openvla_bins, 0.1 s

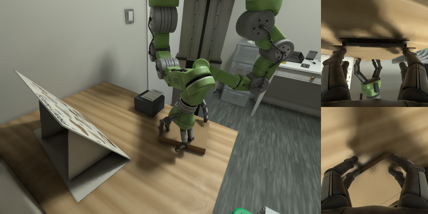R 46 121 581, -26 77 58, -64 -59 50, 75, tips 18 -46 147, 18 46 147, -18 44 146, -18 -46 146. L 133 37 684, -28 93 -24, 94 22 -26, 126, tips 18 74 146, 18 -74 146, -18 -74 147, -18 74 147. Base. Camera 468, 3 -82 -56

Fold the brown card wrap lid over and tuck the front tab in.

126 129 125 132 117 121 152 128 128 128 128 128 128 128 128 128 128 128 128 128 132 131 128 128 128 255 128 128 128 128 128 128 128 128 128 128 128 128 128 128 128
